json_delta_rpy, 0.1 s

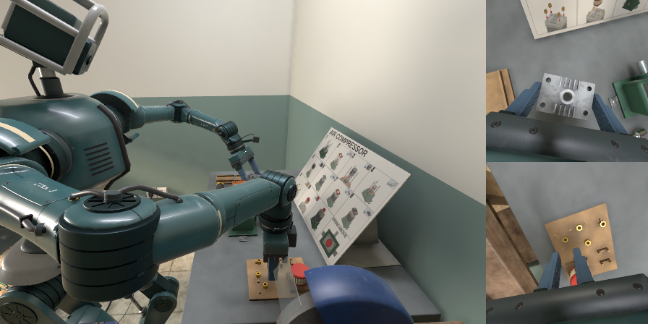R 516 -183 63, 0 0 -100, 11 99 0, 22. L 511 255 77, 44 -23 -87, -48 -88 -1, 83. Base. Camera 432 -598 497, 4 92 -38, 100 -5 -1

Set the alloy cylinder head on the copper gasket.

{"left": {"position": {"x": -4.7, "y": -6.7, "z": 20.0}, "rotation": {"roll": 0.1, "pitch": -0.2, "yaw": 1.3}, "grip": 0.69}}
